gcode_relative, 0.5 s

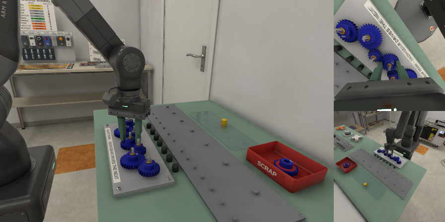R 402 -10 31, 0 0 -100, -80 60 0, 38. Base. Camera 310 -550 323, 33 87 -35, 94 -34 3

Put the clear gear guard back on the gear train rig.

G91 G1 X27.2 Y4.9 Z35.3 A0.0 B0.1 C-4.8 S28.8
